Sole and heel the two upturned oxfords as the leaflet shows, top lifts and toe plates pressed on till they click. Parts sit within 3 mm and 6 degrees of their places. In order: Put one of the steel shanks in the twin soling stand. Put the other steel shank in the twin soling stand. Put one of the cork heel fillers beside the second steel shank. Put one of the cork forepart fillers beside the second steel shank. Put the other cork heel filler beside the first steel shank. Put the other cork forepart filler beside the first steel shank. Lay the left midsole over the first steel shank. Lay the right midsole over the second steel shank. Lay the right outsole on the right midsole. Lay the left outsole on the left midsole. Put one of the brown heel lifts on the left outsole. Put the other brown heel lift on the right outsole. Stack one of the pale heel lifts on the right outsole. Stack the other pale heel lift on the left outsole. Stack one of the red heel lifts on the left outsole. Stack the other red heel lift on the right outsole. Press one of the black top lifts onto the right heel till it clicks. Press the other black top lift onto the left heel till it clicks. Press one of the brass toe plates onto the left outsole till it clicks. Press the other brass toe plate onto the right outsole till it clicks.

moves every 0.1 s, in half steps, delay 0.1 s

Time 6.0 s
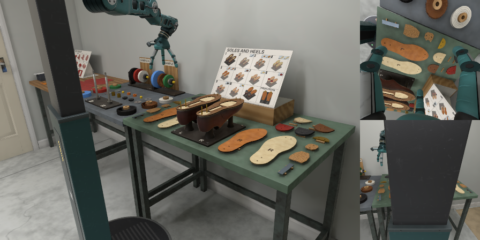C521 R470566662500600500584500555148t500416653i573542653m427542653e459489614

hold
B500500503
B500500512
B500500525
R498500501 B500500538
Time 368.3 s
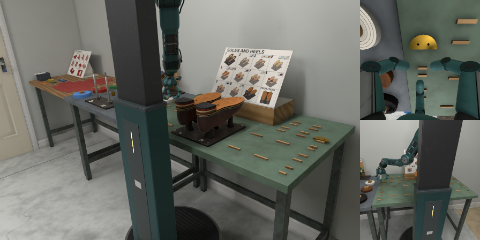C521 R477626686500600500522500403048t500467636i528516636m472516637e484553604

B513500499
hold
hold
R499498498 B500500500
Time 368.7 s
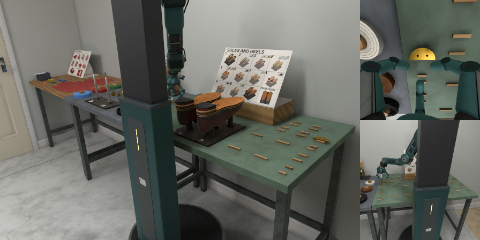C521 R481626690500600500522500402048t500467636i528516636m472516637e489553608

R507500504
R519506512
R530522518
R532536518
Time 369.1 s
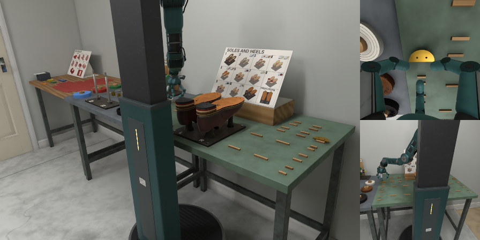C521 R484628691500600500522500402048t500467636i528516636m472516637e490551611

R523538513
R510534507
R504526501
R500516500
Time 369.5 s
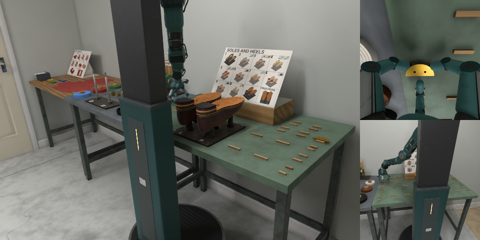C521 R487634693500600500522500402048t500467636i528516636m472516637e491547617

R500508500
R500502500
hold
hold
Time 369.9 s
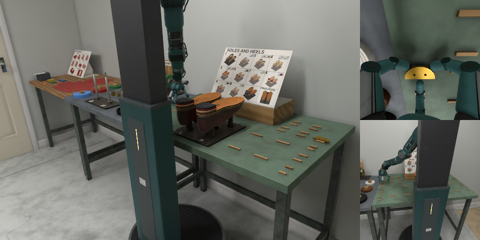C521 R487636693500600500522500402048t500467636i528516636m472516637e491546619

Rt500505500i496498501m504498500
hold
Ri496498500m505497500
Rt500505500i495497500m505497500
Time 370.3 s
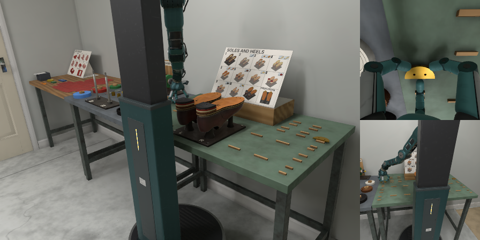C521 R487636693500600500522500402040t500472636i524514637m476514637e491546619

Rt500505500i495497500m505497500
Rm505497500
Rt500500499i498499498m502499498
Rt500502497i495497496m505497496
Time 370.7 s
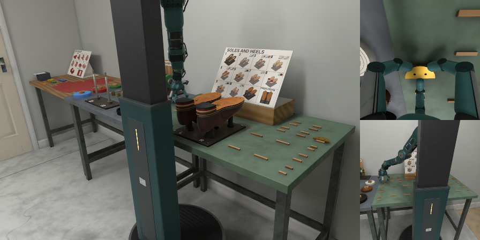C521 R487636693500600500522500402035t500474637i523513638m478513638e491546619

Rt500503497i494497496m506497496
hold
R500498500
R500494500
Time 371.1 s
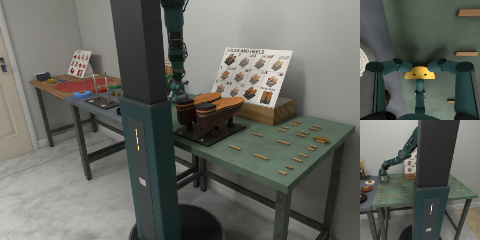C521 R487636693500600500522500402035t500474636i522513637m478513636e491546618

R499484502
R499470502
R498462499
R499460498
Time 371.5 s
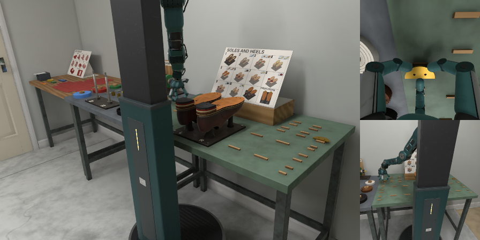C521 R487630694500600500522500402035t500474636i522513637m478513636e491549615

R501468498
hold
hold
hold
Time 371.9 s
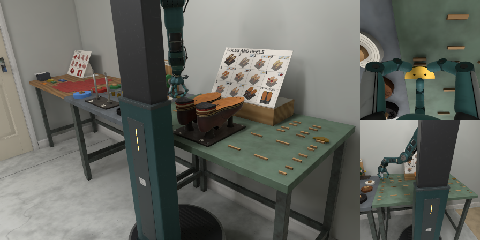C521 R487626693500600500522500402035t500474636i522513637m478513636e491550613

hold
B496500500
B484500500
B469500500
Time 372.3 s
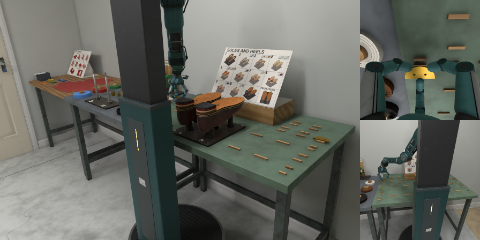C521 R486627692500600500522500402035t500474636i522513637m478513636e490550611

B462500500
B466500500
B480500500
hold
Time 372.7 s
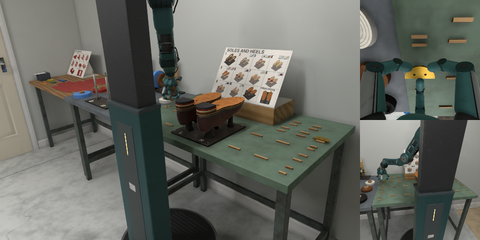C521 R474625681501600501522500402035t500474636i522513637m478513636e480550602

hold
hold
hold
hold
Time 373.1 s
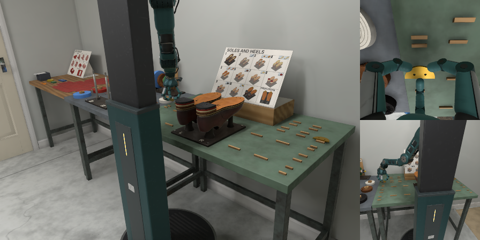C521 R477627684500600500522500402035t500474636i522513637m478513636e480550602

hold
hold
hold
hold
